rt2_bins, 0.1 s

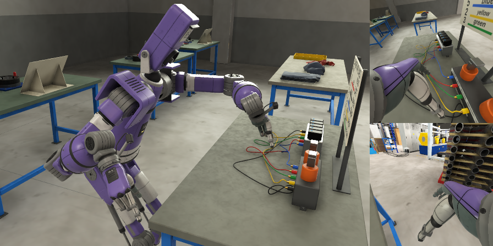R 314 -497 178, 43 26 -87, 51 -86 0, 72, tips 15 -12 123, 15 105 124, 6 43 74, -10 40 66. L 593 119 198, 43 -2 -90, 16 -98 10, 71, tips 15 13 123, 15 -102 125, 7 -44 74, -10 -41 66. Base. Camera 738 -1187 739, -36 86 -35, 92 39 3

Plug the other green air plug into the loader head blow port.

1 128 128 128 128 128 128 64 128 128 128 128 128 128 128 128 128 128 128 128 128 128 128 128 128 128 67 128 128 128 128 128 128 128 128 128 128 128 128 128 128 128
